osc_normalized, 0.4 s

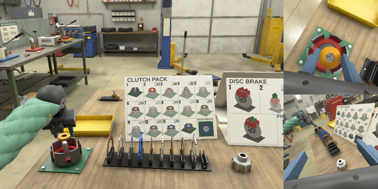R 702 -168 1122, 39 89 -22, 90 -42 -14, 110. L 820 673 926, 50 8 -87, 16 -99 0, 47. Base. Camera 61 390 1359, 94 -2 -35, -2 -100 -1

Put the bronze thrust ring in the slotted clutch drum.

[-0.003, 0.000, 0.002, 0.000, 0.000, 0.000, -1.00, 0.038, 0.016, -0.094, 0.000, 0.000, 0.000, 0.33, 0.000, 0.000, 0.000]
